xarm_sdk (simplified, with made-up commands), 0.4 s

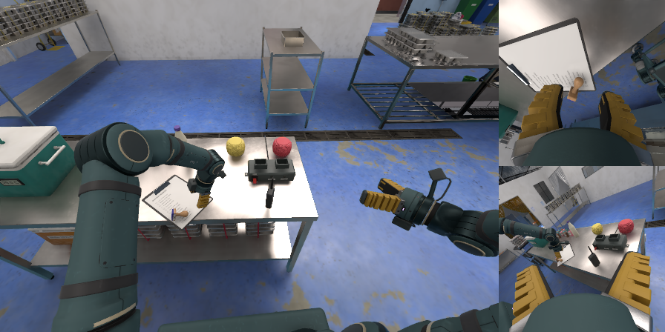R 394 -349 357, 78 59 -21, 52 -79 -32, 87. L 591 154 111, -4 40 -92, -89 -42 -15, 52. Camera 91 -7 774, 70 -6 -71, -9 -100 0
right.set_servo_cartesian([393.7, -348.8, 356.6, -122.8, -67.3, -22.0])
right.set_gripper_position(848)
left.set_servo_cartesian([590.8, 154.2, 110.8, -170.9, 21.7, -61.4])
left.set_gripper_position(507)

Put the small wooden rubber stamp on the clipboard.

right.set_servo_cartesian([393.7, -348.7, 356.6, -122.8, -67.3, -22.0])
left.set_servo_cartesian([586.6, 183.9, 92.2, -176.1, 35.9, -71.0])
left.set_gripper_position(494)
